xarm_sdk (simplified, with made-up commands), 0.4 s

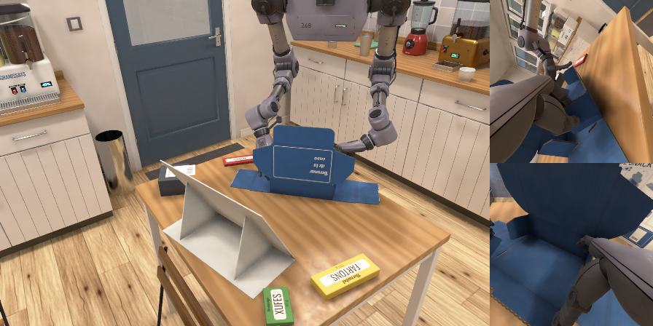R 241 -125 64, -17 41 -90, 98 17 -10, 96, tips 15 -37 107, 29 132 104, 5 133 106, -19 133 102, -45 125 81. L 210 99 68, 37 -30 -88, 7 95 -30, 0, tips 15 -39 124, 21 -53 125, 5 -53 124, -11 -51 122, -29 -50 110. Base. Camera 1445 123 810, -82 -27 -51, -29 96 -4
right.set_servo_cartesian([240.7, -125.5, 64.2, -173.4, -25.2, 97.0])
right.set_gripper_position(850)
right.move_thumb(15.3, -37.3, 106.9)
right.move_index(29.0, 132.3, 104.5)
right.move_middle(5.0, 133.3, 105.8)
right.move_ring(-18.9, 132.7, 101.8)
right.move_little(-45.0, 125.3, 81.3)
left.set_servo_cartesian([210.0, 98.9, 68.2, -161.3, 22.0, -177.1])
left.set_gripper_position(0)
left.move_thumb(15.4, -38.9, 123.7)
left.move_index(21.0, -53.2, 124.8)
left.move_middle(5.0, -53.1, 124.3)
left.move_ring(-11.1, -51.4, 122.1)
left.move_little(-28.8, -50.5, 109.6)
base.move(0.0, 0.0, 0.0)

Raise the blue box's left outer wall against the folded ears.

right.set_servo_cartesian([240.5, -125.4, 63.9, -173.3, -25.3, 97.0])
right.move_thumb(15.4, -37.5, 106.6)
right.move_index(28.8, 132.5, 104.4)
right.move_middle(5.0, 132.8, 105.4)
right.move_ring(-19.0, 132.3, 102.1)
right.move_little(-45.1, 125.5, 81.5)
left.set_servo_cartesian([212.4, 95.4, 64.0, -161.3, 15.3, -175.2])
left.move_thumb(16.5, -49.0, 120.7)
left.move_index(20.9, -47.0, 122.8)
left.move_middle(5.0, -51.2, 123.3)
left.move_ring(-11.2, -48.1, 120.5)
left.move_little(-29.2, -50.3, 109.6)
base.move(0.1, -0.1, 0.0)
